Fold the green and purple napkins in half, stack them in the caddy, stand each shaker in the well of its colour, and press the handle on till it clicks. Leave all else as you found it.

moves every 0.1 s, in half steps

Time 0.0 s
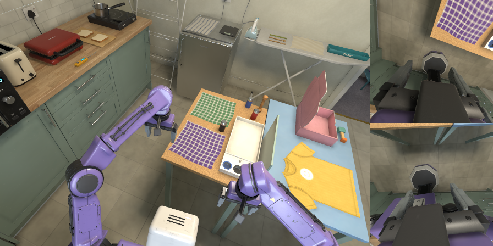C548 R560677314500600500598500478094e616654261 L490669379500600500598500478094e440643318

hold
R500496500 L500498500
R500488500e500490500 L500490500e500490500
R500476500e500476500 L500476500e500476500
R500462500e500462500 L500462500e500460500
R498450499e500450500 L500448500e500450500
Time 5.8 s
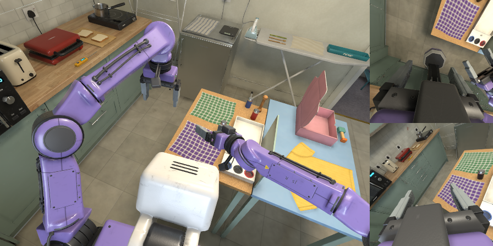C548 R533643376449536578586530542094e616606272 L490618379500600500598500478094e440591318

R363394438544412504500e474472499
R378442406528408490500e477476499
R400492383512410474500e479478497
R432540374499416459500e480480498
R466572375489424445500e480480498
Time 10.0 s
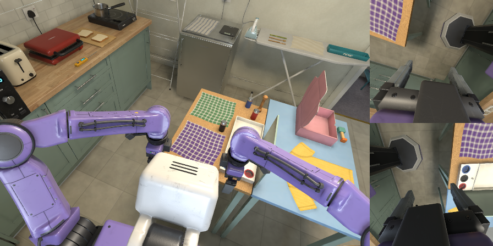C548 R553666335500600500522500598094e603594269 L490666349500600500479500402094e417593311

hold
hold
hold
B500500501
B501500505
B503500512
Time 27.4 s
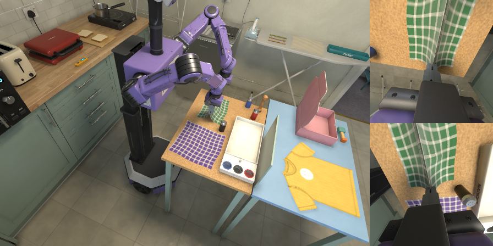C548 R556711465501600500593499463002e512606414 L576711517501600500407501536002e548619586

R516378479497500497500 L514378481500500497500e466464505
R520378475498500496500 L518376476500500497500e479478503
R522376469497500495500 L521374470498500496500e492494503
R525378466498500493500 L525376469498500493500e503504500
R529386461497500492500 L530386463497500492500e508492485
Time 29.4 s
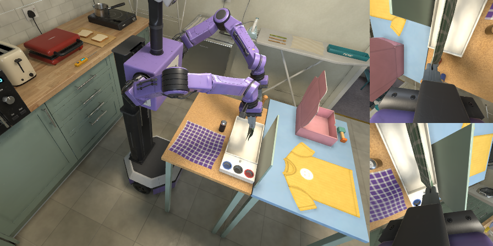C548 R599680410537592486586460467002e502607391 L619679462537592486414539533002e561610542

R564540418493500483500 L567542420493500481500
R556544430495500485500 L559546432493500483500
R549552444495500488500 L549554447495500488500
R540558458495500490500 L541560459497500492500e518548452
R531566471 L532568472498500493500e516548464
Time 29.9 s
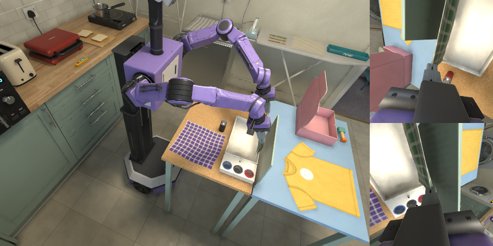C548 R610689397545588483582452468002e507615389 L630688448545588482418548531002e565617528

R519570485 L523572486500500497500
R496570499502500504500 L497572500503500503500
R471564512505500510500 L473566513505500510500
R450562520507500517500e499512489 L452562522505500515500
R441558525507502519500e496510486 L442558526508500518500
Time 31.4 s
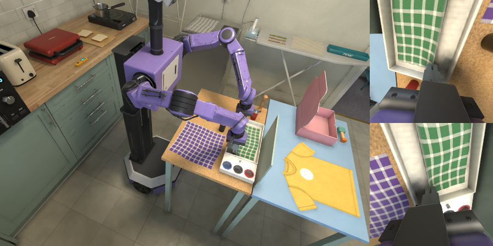C548 R586724405518598494592481465002e510624384 L606723457518598493408519535002e569627528

L490508505502500504500
hold
hold
hold
R500500500500500500512 L502500501500500500512
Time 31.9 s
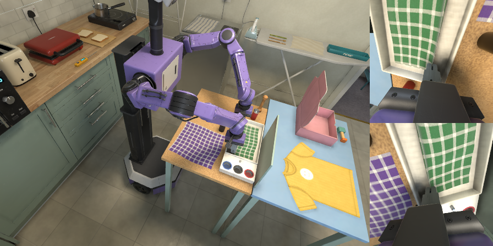C548 R585724406516599494592483464002e510625384 L605724457516599494408517536002e569628528

hold
hold
hold
R495498503 L494496500
R485492505 L486492504
R481482507 L481482507
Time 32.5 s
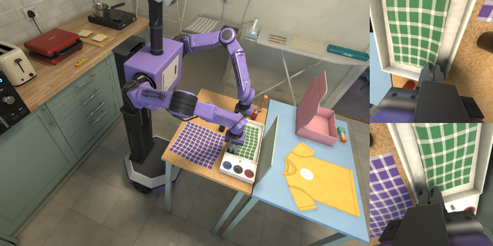C548 R584724406516599494592483464014e509624384 L604724457516599494408517535014e569627528

R481468507 L479468508
R482454508 L481454507e493474520
R483444507 L483444507
R486448507 L486450507
L492466503
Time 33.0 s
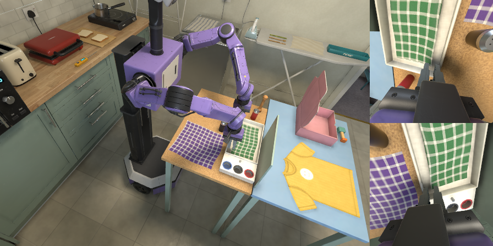C548 R581716407516598494592483464014e505618383 L601716459516598493408517535014e568621532

R496484502
hold
hold
L500500500
R494496500500500500514 L494496500500500500514
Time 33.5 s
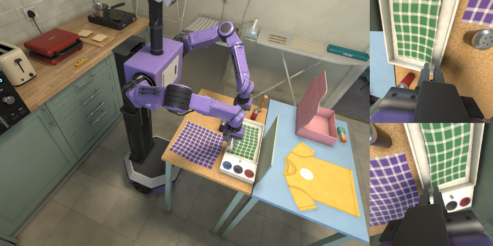C548 R580714407516599494592483464014e504617383 L600714459516599494408517536014e567620533

R471474493500502503500 L471474493502500501500
R442450487502502504519 L447450485502502504522
R412438479502504507500e420458461 L415438476503502508500
R389442475503504508500 L395442471505504510500
R375454473504504511500 L380454467505504510500
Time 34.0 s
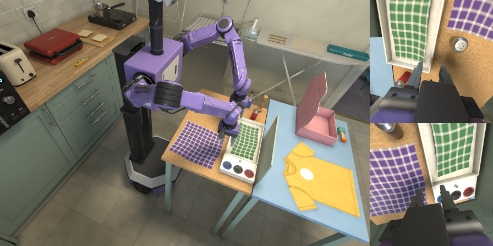C548 R569706405514599495592486463044e494611379 L590706456513599495408514537043e564614532

R369464470505504512500 L374466464505504512500e474468472
R365476469507504514500 L372478464505504512500e475474468
R363486468507504514500 L370488466505504512500e478482462
R366502470505502512500 L375500467505504512500
R375516473505502512500 L385514468504504511500
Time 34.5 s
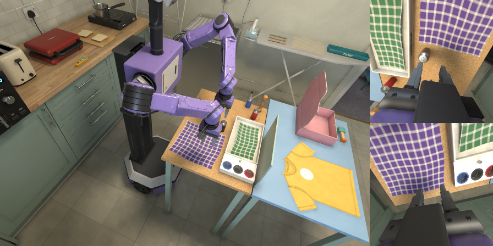C548 R543701398506600498591494460044e471609369 L565701449506600498408506540043e558609525

R394538479504502511500 L402536472505502510500
R417556483502502510500e450532472 L421556478503502508500
R443578490e484534476 L445578487
R464594492500502506500e514536478 L467594492
R481606497 L484604497500502503500
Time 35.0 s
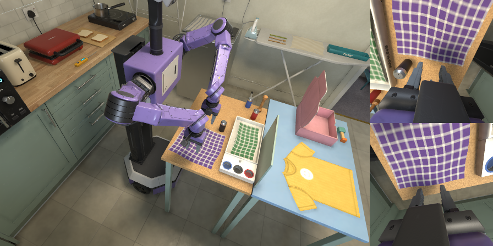C548 R527712395501600500591499459044e462615364 L549712445501600500409501541043e557611515

R490606499 L493606499e514554459
R497578500 L497578500e512544471
R499544502 L500546500
hold
hold
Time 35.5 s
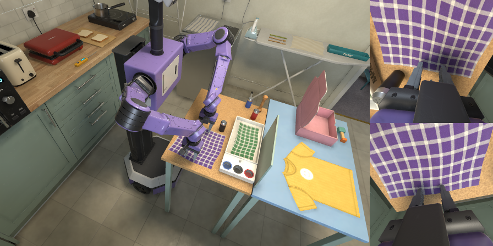C548 R526727395500600500591500458044e469619362 L549727444500600500409500541043e559619509

hold
hold
R500504500 L501504498
R498514499 L503512500
R496520499 L503516500
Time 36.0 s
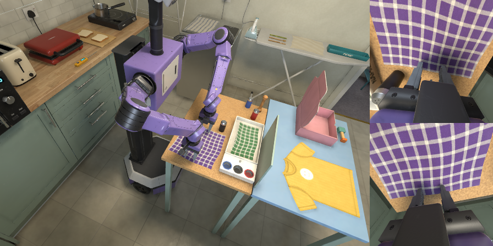C548 R526727395500600500591500458044e469619362 L549727444500600500409500541043e559619509

R497522500 L503518500
R498518499 L503514500
R500512500 L501512498
R500510500
hold
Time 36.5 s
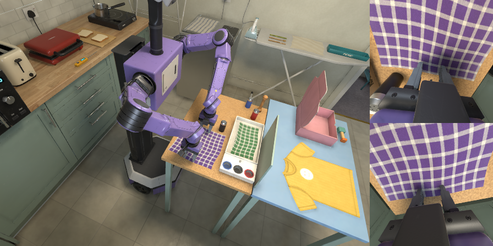C548 R525729395500600500591500458044e471620362 L549729444500600500409500541043e559621508

hold
hold
R500508500500500500490 L501504498500500500490
R500506500501500498490 L501506498500500500490
R501506498501500498492 L501506498500500500493
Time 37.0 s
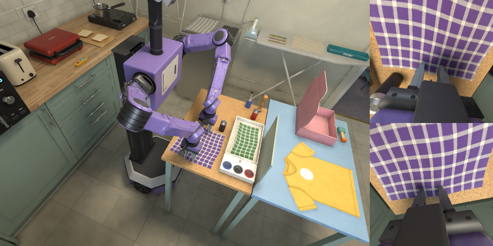C548 R525729395500600500591500458028e471620362 L549729444500600500409500541028e559621508

R501504498
R503504497500500500490 L501504498500500500490
R503504497500500500490 L501504498500500500490
R503506497500500500492 L501504498500500500492
L501506498
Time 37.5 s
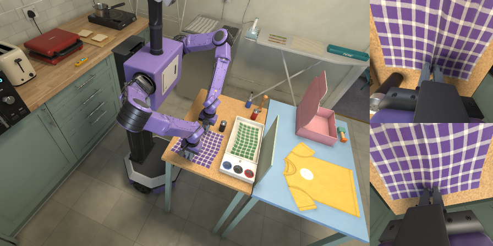C548 R525729395500600500591500458012e471620362 L549729444500600500409500541012e559621508

R501504498500500500494 L501506498500500500494
R501504498500500500494 L501506498500500500494
hold
hold
R501506498
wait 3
R503466497 L502464501
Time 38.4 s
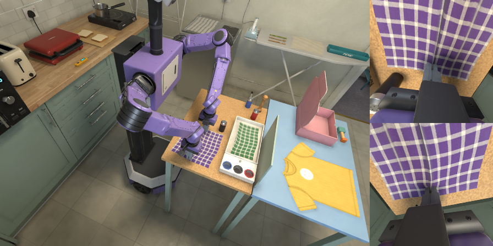C548 R525729395500600500591500458004e471620362 L549729444500600500409500541003e559621507

R505426494 L502424501
R508388494e435464510 L504388501500500500495
R507374498500498500495e433464513 L502374504
R510372501498498499500e441466515 L507372504498500499500
R518372500e452464519 L514372502
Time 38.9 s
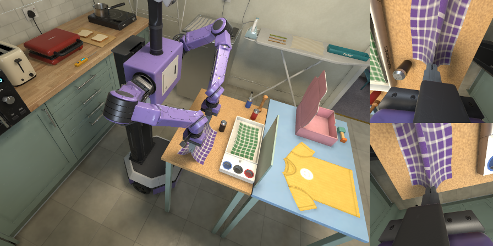C548 R527709394501600500591499459002e460614364 L550708445501600499409501541002e556611515

R527372500498500496500e463466521 L524374500498500496500
R534370501498500496500e471482512 L531372501498498496500
R538370502497500495500e482500500 L536372502498498493500
R541374502497498495500e497514492 L540374503498498493500
R551386499497498492500e514514491 L550388501497500492500
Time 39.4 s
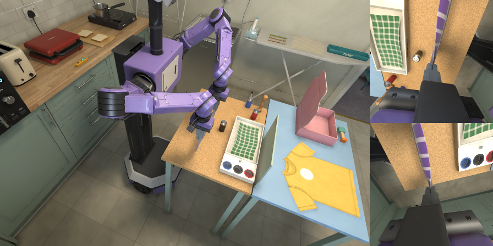C548 R534683394504600498591495459002e455611366 L556683445504600498409505540002e552602525

R562402499497498492500e528500498 L560404502495500490500
R578426499495500488500e545486510 L575428502495498488500
R592448501495498485500 L588450503495498485500
R606476503492498482500 L605476504495498482500
R621498502492498479500 L616498504492498479500e522520511
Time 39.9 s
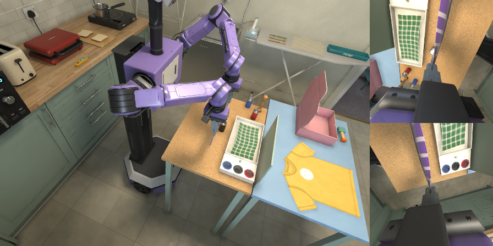C548 R550671394513599494591486460002e463609368 L572671445513599495409514540002e551600529

R632516501491498476500 L625516503490498478500e529528512
R638524501490498475500 L632526504490496478500e533532511
R639528502490498475500 L634530505489496477500e532532506
R638530504490496475500 L634530505490498475500e530534502
R636532502490496475500 L629532504490498475500e528536501
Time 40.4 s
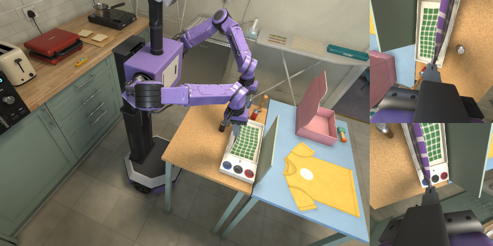C548 R577675395527596489588470463002e482608373 L598676446528595488412530536002e557606531

R633534503490496475500 L626532504491498476500e528538498
R630534500491498476500 L625534503490498478500
R625536500491498476500 L619536504492498479500
R612540500492498479500 L609540503492498479500
R599546499493498481500 L595544501493498481500
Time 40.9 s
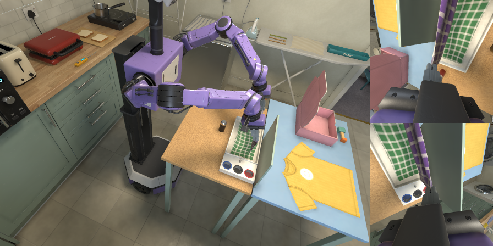C548 R601683395541590484584456467002e499613381 L622682447541590484416544533002e563613530

R582552497495498485500 L581552499495498485500
R569558494495498488500 L565556496496498489500
R551566494 L548566494e520548483
R532572494498500496500 L529572494e518546486
R500570503502500504500 L499570502500500503500e514534493
